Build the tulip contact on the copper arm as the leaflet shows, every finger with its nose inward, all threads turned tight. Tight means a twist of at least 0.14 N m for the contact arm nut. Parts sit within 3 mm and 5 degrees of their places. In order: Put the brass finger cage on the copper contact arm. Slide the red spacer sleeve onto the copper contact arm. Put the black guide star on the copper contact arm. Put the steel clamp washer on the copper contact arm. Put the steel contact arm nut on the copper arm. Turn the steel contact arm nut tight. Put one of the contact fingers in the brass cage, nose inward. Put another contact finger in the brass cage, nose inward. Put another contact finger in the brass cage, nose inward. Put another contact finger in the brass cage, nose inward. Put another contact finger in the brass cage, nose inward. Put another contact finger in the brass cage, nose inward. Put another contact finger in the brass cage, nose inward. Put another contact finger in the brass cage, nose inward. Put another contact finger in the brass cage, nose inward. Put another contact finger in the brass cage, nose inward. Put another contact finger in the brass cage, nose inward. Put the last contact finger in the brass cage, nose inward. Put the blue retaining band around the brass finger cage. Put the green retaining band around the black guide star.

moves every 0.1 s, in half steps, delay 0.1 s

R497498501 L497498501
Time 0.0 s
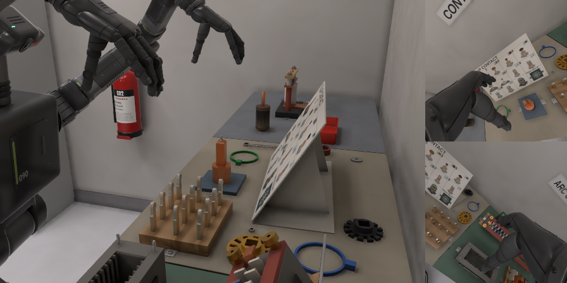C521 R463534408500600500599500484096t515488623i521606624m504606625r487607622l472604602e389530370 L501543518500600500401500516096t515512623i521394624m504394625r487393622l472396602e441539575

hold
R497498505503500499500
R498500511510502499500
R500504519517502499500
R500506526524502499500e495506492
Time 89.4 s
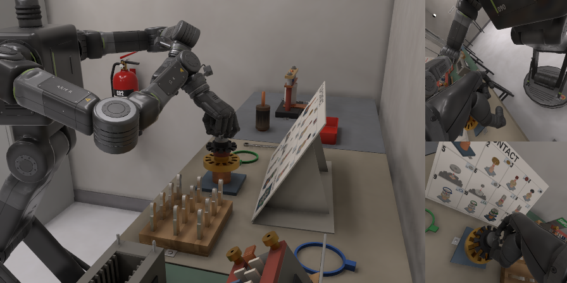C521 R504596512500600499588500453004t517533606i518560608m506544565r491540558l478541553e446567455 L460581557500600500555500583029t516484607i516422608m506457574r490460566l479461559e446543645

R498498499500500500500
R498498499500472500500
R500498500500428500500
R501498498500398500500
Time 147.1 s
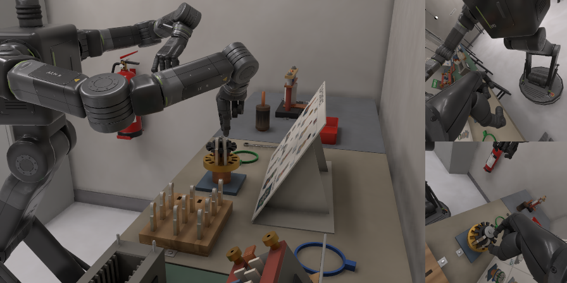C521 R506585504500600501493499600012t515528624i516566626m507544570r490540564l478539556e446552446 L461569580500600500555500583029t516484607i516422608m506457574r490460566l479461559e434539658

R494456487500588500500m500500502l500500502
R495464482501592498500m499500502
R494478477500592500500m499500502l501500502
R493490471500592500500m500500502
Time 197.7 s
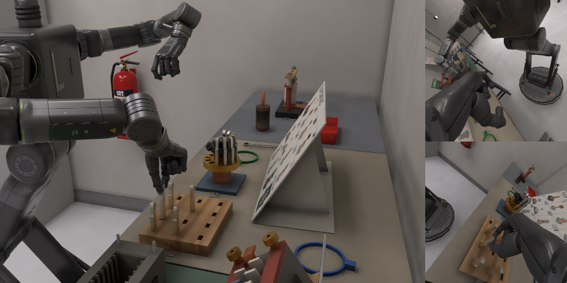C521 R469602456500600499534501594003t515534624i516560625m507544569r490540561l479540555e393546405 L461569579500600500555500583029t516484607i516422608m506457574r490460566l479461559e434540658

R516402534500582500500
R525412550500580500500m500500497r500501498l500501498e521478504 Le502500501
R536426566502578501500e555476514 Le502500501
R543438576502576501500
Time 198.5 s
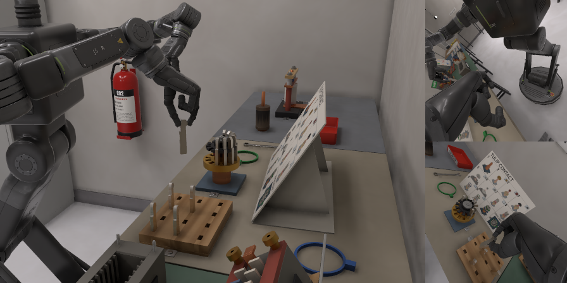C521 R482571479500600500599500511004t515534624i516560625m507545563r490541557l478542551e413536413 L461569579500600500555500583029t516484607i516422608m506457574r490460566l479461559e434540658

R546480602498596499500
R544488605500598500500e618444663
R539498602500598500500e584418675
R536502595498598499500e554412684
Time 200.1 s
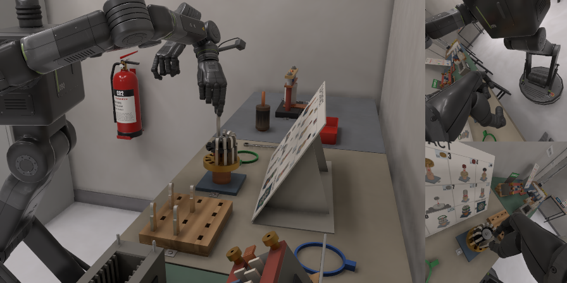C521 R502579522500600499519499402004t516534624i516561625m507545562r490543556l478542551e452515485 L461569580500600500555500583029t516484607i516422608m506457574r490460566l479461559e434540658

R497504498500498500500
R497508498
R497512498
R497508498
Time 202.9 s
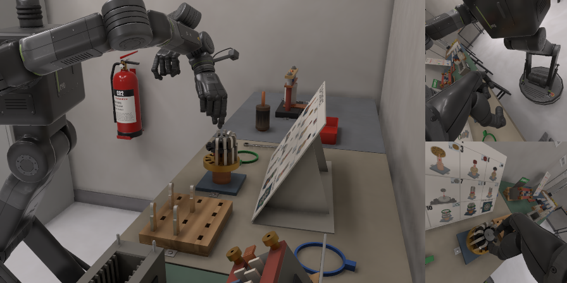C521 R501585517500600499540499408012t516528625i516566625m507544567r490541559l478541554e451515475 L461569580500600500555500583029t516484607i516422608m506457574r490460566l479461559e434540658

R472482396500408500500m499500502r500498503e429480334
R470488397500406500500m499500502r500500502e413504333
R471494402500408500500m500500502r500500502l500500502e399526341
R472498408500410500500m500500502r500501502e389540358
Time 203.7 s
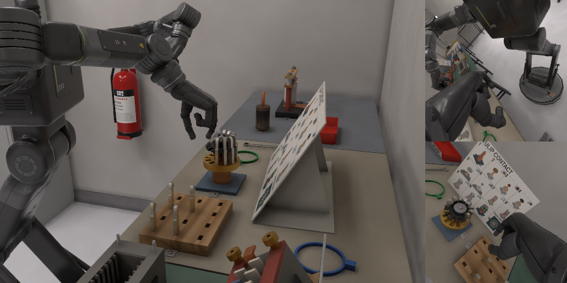C521 R490582479500600500599500512012t515528625i515566625m506543572r490540566l478539560e414519417 L460569580500600500555500583029t516484607i516422608m506457574r490460566l479461559e434540658

R485518454500432500500e459540471
R487528461500432500500e478556479
R490540467498428499500e493562486
R491554473498426499500e509556497
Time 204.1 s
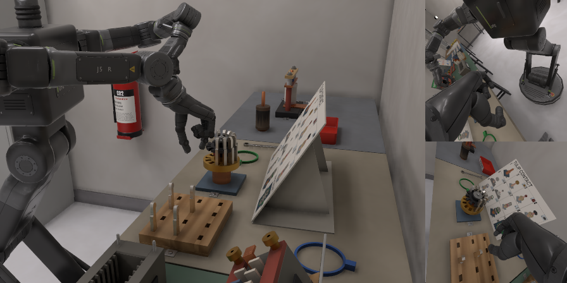C521 R487586469499600500581500558012t515528625i515566625m506543574r490540566l478539560e405529410 L460569580500600500555500583029t516484607i516422608m506457574r490460566l479461559e434540658

R493564481500426500500e524546506
R495562492500432500500
R497546498501452498500
R497526501501474498500
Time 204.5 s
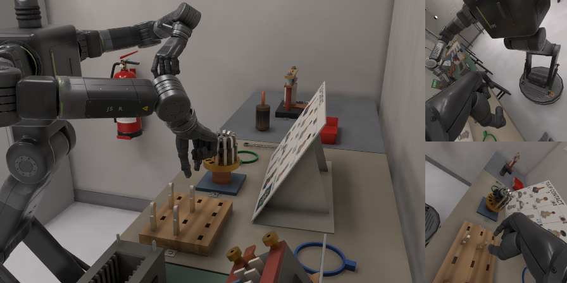C521 R486599464499600500542500591012t515528625i515566625m506543574r490540566l478539560e409539411 L461569579500600500555500583029t516484607i516422608m506457574r490460566l479461559e434540658

R496508502498488499500
hold
hold
hold
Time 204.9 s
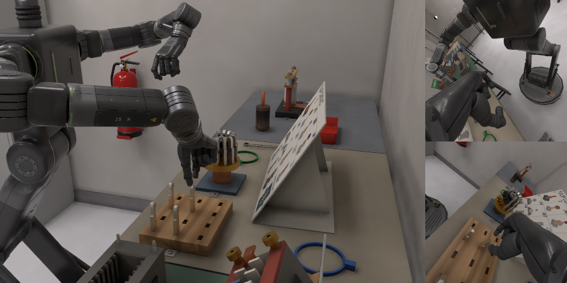C521 R486602464500600500530500595012t515528625i515566625m506543574r490540566l478539560e411540412 L460569580500600500555500583029t516484607i516422608m506457574r490460566l479461559e434540658

R500498500
hold
R497510501
R497524501501500498500
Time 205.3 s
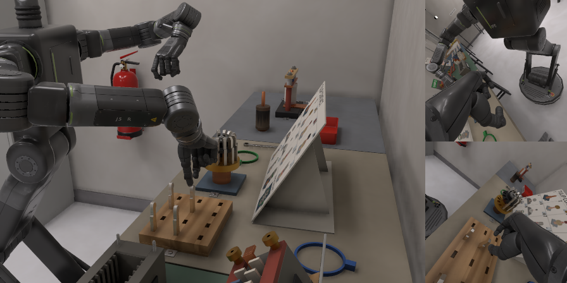C521 R486602464500600500531501595012t515528625i515566625m506543574r490540566l478539560e412540412 L461569580500600500555500583029t516484607i516422608m506457574r490460566l479461559e434540658

R497530501
R497526501t500502500i500499500
R497516501t500506500i500495500
hold
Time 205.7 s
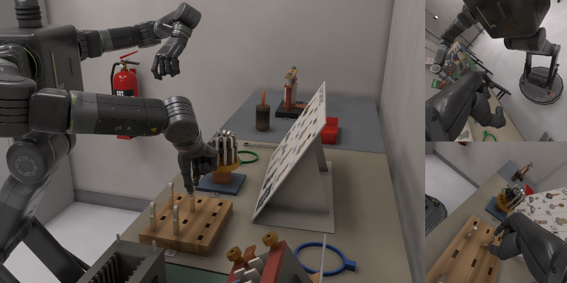C521 R486608464500600500531500595011t515528625i515566625m506543574r490540566l478539560e412543412 L461569580500600500555500583029t516484607i516422608m506457574r490460566l479461559e434540658

Rt500506500i501495500
Rt500502500i500499500
Rt501507498i501492498m500500499r500500499l501500499
Rt501513495i502486495m500500497r500500497l501500497
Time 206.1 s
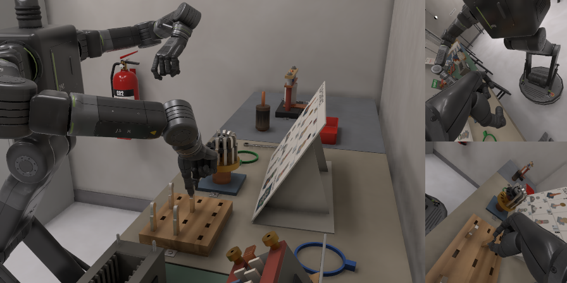C521 R486609464500600500531500595005t515533625i515562626m506543574r490540566l478539560e412543412 L460569580500600500555500583029t516484607i516422608m506457574r490460566l479461559e434540658

Rt502517493i503482493
Rt502517494m500500497r500500497l501500497
R499480502t502518494m500500497r500500497
R499458502i503484494m500500497r500500497l500500498
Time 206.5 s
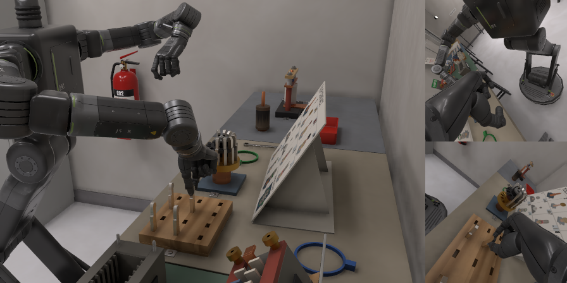C521 R486609464500600500530500595003t515534624i516560625m507543571r490540563l479539557e412543412 L461569580500600500555500583029t516484607i516422608m506457574r490460566l479461559e434540658

R498438511500520500500m500500497r500500497l500500498
R500430522500548500500e476468489
R501432534500564500500m500500497r500501497l500501498e475458491
R503442543500568500500e488462497 Le500496500
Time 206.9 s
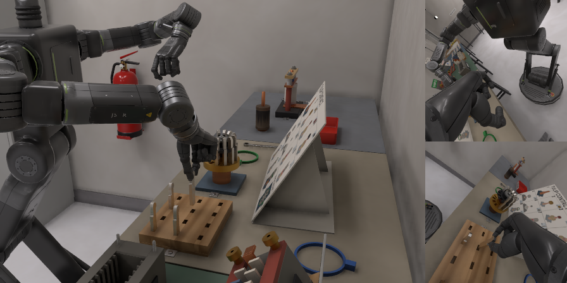C521 R486598466500600500546500589003t515534624i516560625m507543567r490540559l479539554e409539411 L461569579500600500555500583029t516484607i516422608m506457574r490460566l479461559e434540658

R503450550502568501500m500500497l500501498e499470502
R507448555501566498500e517462514
R507458555500566500500m500501498r499501499
R508456558500566500500l500501499
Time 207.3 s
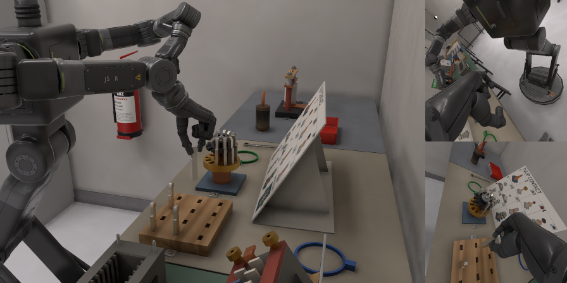C521 R488587476500600500582500558003t515534624i516560625m507544564r491541557l479541552e409531412 L460569579500600500555500583029t516484607i516422608m506457574r490460566l479461559e434539658

R509452566501570498500
R512452573501576498500m500501500r500502499
R517454583501582498500
R519454599501588498500
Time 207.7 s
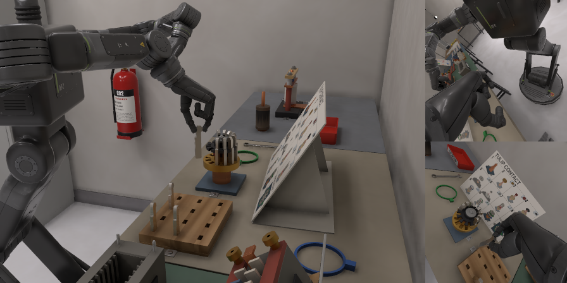C521 R490578489501600500599499511004t515534624i516560625m507545563r490542556l478542551e421522421 L461569580500600500555500583029t516484607i516422608m506457574r490460566l479461559e434540658

R524458609500592500500
R525466612500590500500
R518492593500580500500
R510522561498564499500
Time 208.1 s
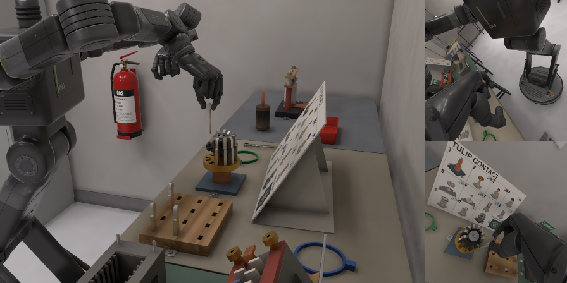C521 R496570511501600499586499449004t515534624i516560625m507545563r490543556l478542551e442512451 L461569580500600500555500583029t516484607i516422608m506457574r490460566l479461559e434540658

R504540527500540500500e527518568
R499544504e514518526
R496532495
hold
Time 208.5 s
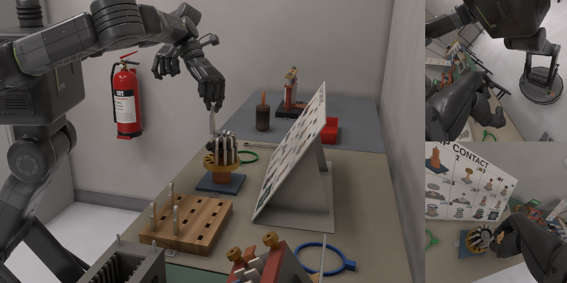C521 R498577519501600498565498424004t515534624i516560625m507545563r490543556l478542551e449515468 L461569580500600500555500583029t516484607i516422608m506457574r490460566l479461559e434539658

hold
hold
hold
hold
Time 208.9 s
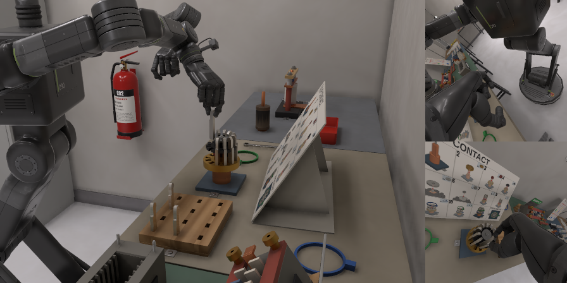C521 R498579519501600499566498425004t515534624i516560625m507545563r490543556l478542551e450516468 L460569580500600500555500583029t516484607i516422608m506457574r490460566l479461559e434539658

R498502496t503518494
R496506495
R495512497
R497512498
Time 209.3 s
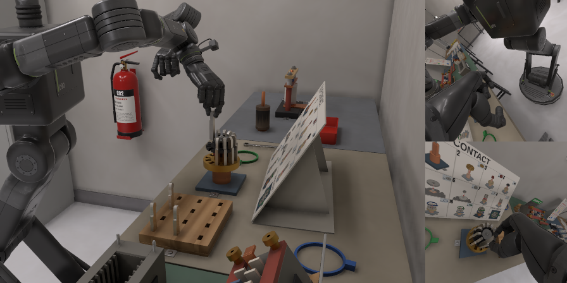C521 R498580519501600499566498425004t516534624i516560625m507545563r490543556l478542551e450516467 L461569580500600500555500583029t516484607i516422608m506457574r490460566l479461559e434539658

R498508499
R498500499
hold
hold
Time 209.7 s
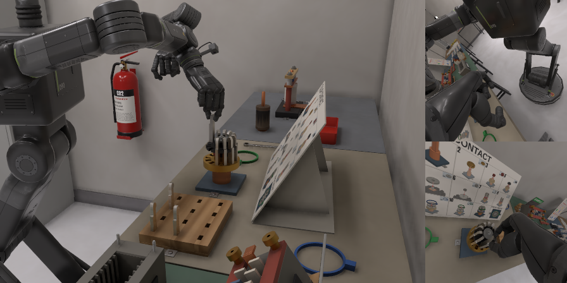C521 R498582519501600498566498425004t516534624i516560625m507545563r490543556l478542551e450517467 L461569580500600500555500583029t516484607i516422608m506457574r490460566l479461559e434539658

R498516496
R498534496
R498542496
R499534497
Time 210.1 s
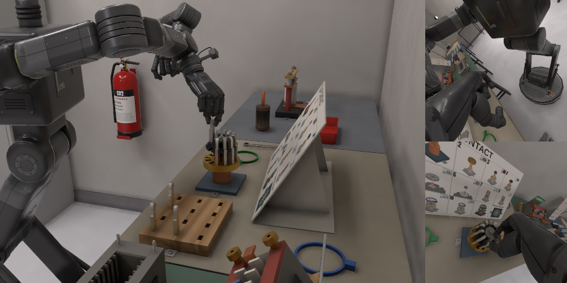C521 R498587519501600499566498425004t516534624i516560625m507545563r490543556l478542551e451519467 L460569580500600500555500583029t516484607i516422608m506457574r490460566l479461559e434539658

R498526499
R497518498t502514496i501488496
R497510498t501505499i501496499
Rt500499500i500501500
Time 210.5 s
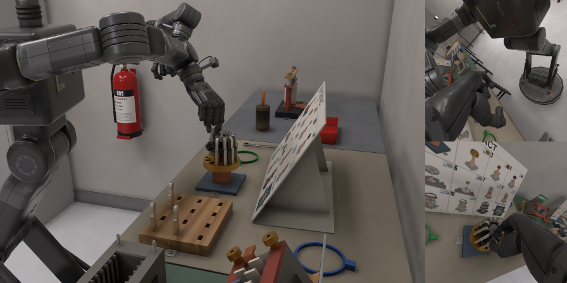C521 R498592519501600498566498425004t516534624i516560625m507545563r490543556l478542551e452523468 L461569580500600500555500583029t516484607i516422608m506457574r490460566l479461559e434539658

Rt500499500
Rt500498500i500501500
Ri500501500
hold
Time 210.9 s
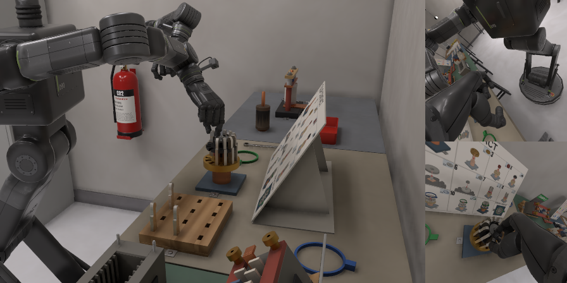C521 R498593519501600499566498425007t515532625i516562625m507545563r490543556l478542551e452523468 L461569580500600500555500583029t516484607i516422608m506457574r490460566l479461559e434539658

hold
hold
hold
R498494499t500498500i500501500
R498482499i500502500e496484502
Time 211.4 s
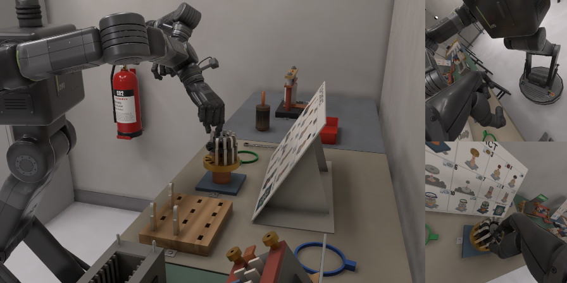C521 R498592519501600499566498425008t516531625i516563625m507545563r490543556l478542551e452523468 L461569580500600500555500583029t516484607i516422608m506457574r490460566l479461559e434539658

R498464496500498500500t500497500m500500502r500499502l500499501
R496436495500480500500m500499505r500498504l501498503
R496416488500458500500i499501500m500500506r500499503l501498505
R491410463501438498500r500499506l500500504
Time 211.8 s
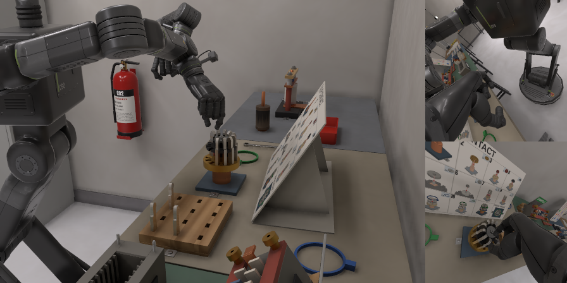C521 R498585519501600499570499428012t515528625i516565626m507545565r490542558l478541552e450519466 L461569580500600500555500583029t516484607i516422608m506457574r490460566l479461559e434540658

R482424436501426498500m499499506l500500502e436470375
R474464411500420500500m499498504r500500504l500500502e422500353
R465502400502416501500m500499504r500500502e407534346
R461526405502414501500m500500502r500500502l500500502e400554361
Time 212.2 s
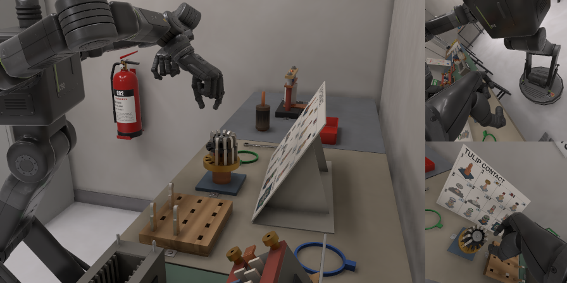C521 R495571507502600499596498472012t515528625i515566626m506543572r490541564l478540557e437513442 L460569580500600500555500583029t516484607i516422608m506457574r490460566l479461559e434540658

R462534415500414500500
R461536424500418500500
R459538428499424502500l501500501
R458540429500428500500
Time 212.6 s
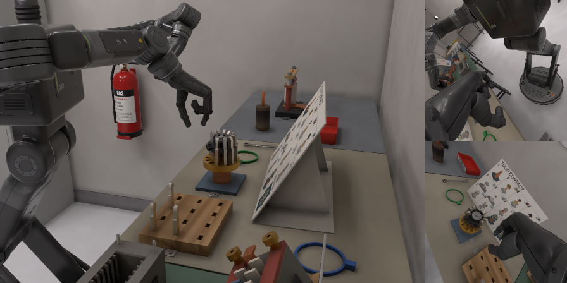C521 R486578489501600501595499532012t515528625i515566626m506543574r490541565l478540558e416525417 L460569579500600500555500583029t516484607i516422608m506457574r490460566l479461559e434540658

R456546433500432500500r500499501
R454556432498432499500l500499501
R461568443498428499500
R471576457500430500500
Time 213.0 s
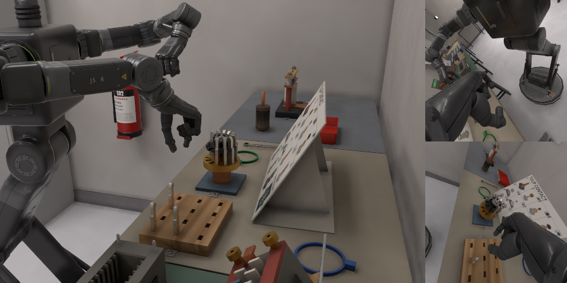C521 R477588475500600501567499574012t515528625i515566626m506543574r490540566l479539559e401535408 L460569580500600500555500583029t516484607i516422608m506457574r490460566l479461559e434540658

R484562477500446500500e513512506
R493542493498464499500e520506506
R499518502498482499500
hold
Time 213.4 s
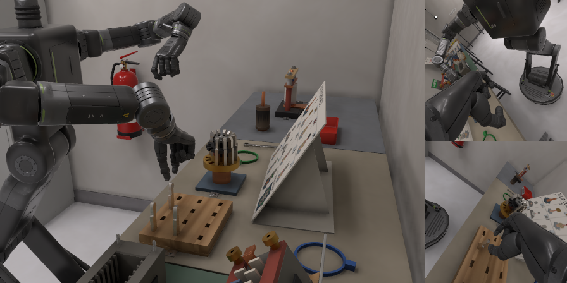C521 R473601468500600501534499594012t515528625i515566626m506543574r490540567l479539560e401539408 L461569579500600500555500583029t516484607i516422608m506457574r490460566l479461559e434540658

hold
hold
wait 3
R498496503
hold
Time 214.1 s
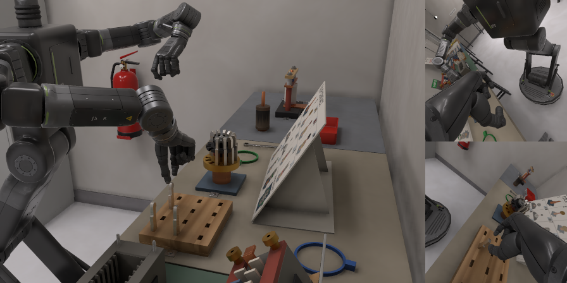C521 R473602468500600501531499595012t515528625i515566626m506543574r490540567l479539560e402540408 L460569580500600500555500583029t516484607i516422608m506457574r490460566l479461559e434539658

hold
R499500502
R499514502498498499500
R499526502498496499500
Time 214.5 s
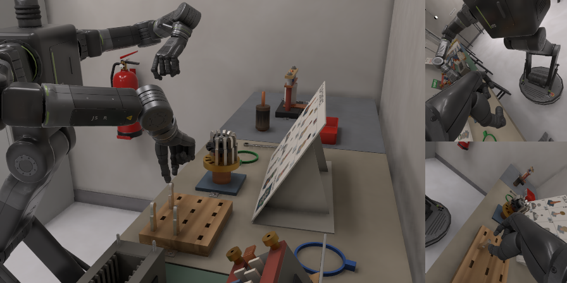C521 R473603469500600500531500595012t515528625i515566626m506543574r490540567l479539560e402540408 L460569580500600500555500583029t516484607i516422608m506457574r490460566l479461559e434539658

R497530501500496500500
R497524501t500503500i500497500
R497512501t499506500i500495500
R497504501i500494500
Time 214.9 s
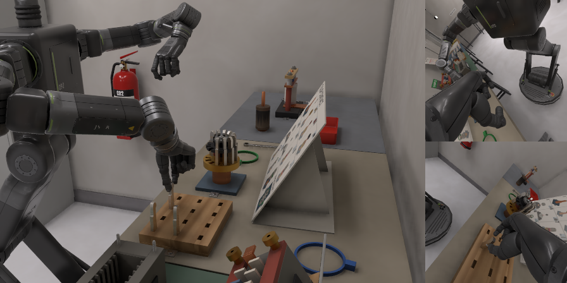C521 R473608469500600500529500596010t515529625i515565626m506543574r490540567l479539560e404541409 L461569580500600500555500583029t516484607i516422608m506457574r490460566l479461559e434539658

Rt500505500i501494500
Rt500502499i500498499
Rt501508497i501492497m500500499r500501498l500500499
Rt502515495i502487495m500500497r500500497l501500497
Rt502518494i503484494r500500497
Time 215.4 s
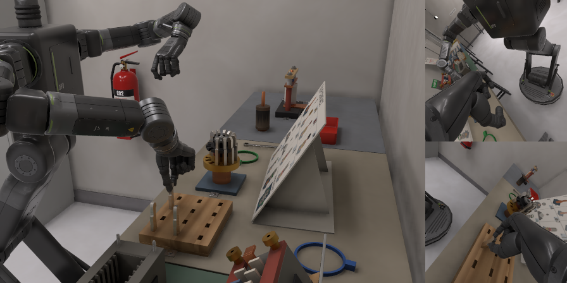C521 R473609469500600500529500596004t515533624i516560625m506544574r490540565l478539559e404542409 L460569580500600500555500583029t516484607i516422608m506457574r490460566l479461559e434539658

R499494502i503484494m500500497r500500497l501501497
R499474502m500500497r500500497
R502452504498502499500m500500497r500500497l501500498
R511434517500522500500m500500497r500500497l500500498
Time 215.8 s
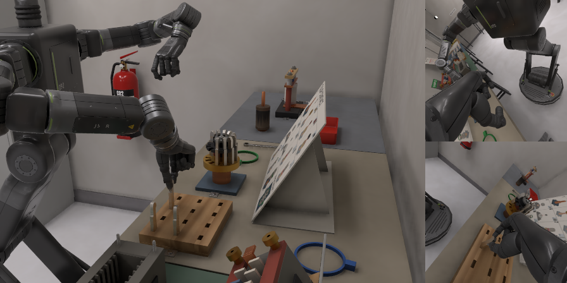C521 R473606469500600500529500596003t515534624i516560625m506544570r490540562l479540556e403541409 L461569580500600500555500583029t516484607i516422608m506457574r490460566l479461559e434539658

R524426533500544500500e501468503
R533426548500560500500m500500497r500501497l500500498
R538432556500566500500
R537438560500568500500m500500497l500501498
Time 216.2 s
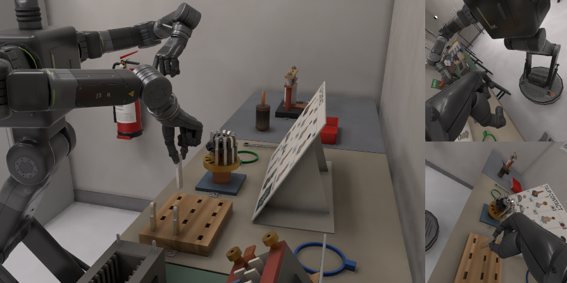C521 R479591476500600500559500581003t515534624i516560625m506544566r491541558l479539553e404536409 L460569579500600500555500583029t516484607i516422608m506457574r490460566l479461559e434540658

R535446563500566500500m500500497r499501498
R533448567501566498500
R532450576501572498500m500501499r499501499l500501499e575462554
R528450585501576498500e589462572
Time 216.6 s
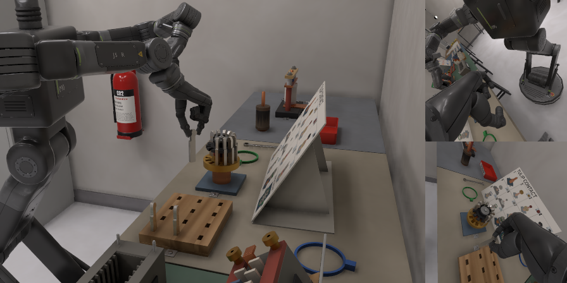C521 R487580489500600499590500544003t515534624i516560625m506544563r490542556l478541552e414526416 L461569580500600500555500583029t516484607i516422608m506457574r490460566l479461559e434540658

R528450592501580498500e597450600
R527454597501586498500e596440627
R521474588501574498500e580454626
R512506565501556498500
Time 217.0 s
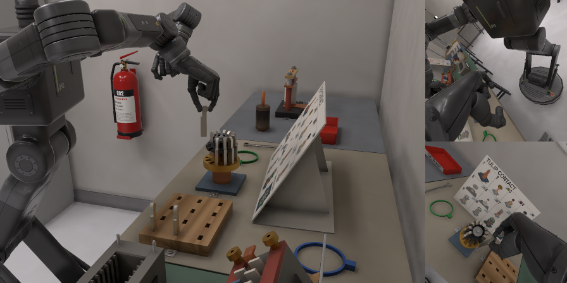C521 R494571509501600500599499487004t515534624i516560625m506545563r490542556l478541551e434516436 L461569580500600500555500583029t516484607i516422608m506457574r490460566l479461559e434539658

R506530535500534500500
R501542510
R498534496
R496514495t503517494r500501500
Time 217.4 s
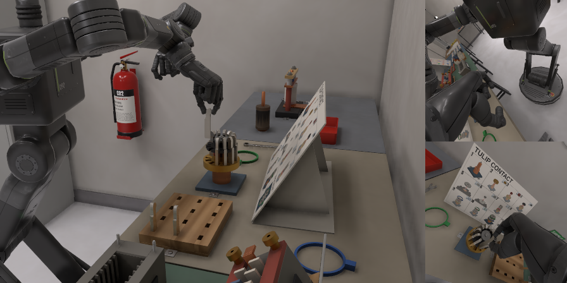C521 R495578516501600499594499467004t515534624i516560625m506545563r490542556l478541551e443515450 L461569580500600500555500583029t516484607i516422608m506457574r490460566l479461559e434539658

R498500499501500498500
hold
R497498501
R497500498
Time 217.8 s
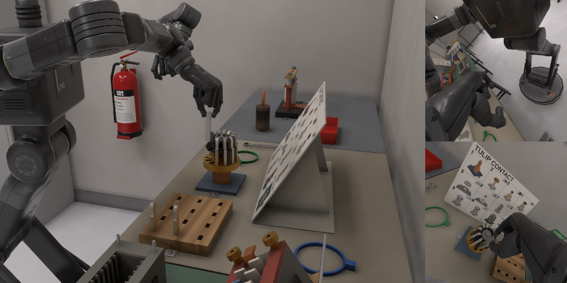C521 R496579516502600499594498467004t515534624i516560625m506545563r490543556l478541551e444516450 L460569580500600500555500583029t516484607i516422608m506457574r490460566l479461559e434539658

R498504496
R498508496
R498512499
R498510499
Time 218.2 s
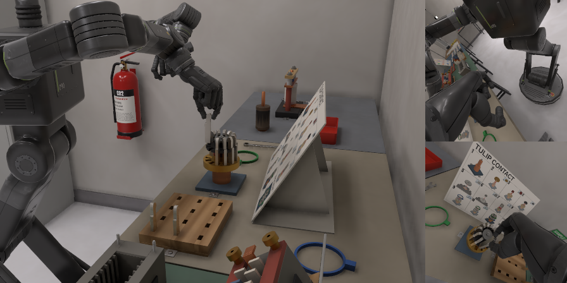C521 R495580515502600499594498467004t516534624i516560625m506545563r490543556l478541551e444517450 L461569580500600500555500583029t516484607i516422608m506457574r490460566l479461559e434539658

hold
hold
R497498498
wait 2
R496498495
hold
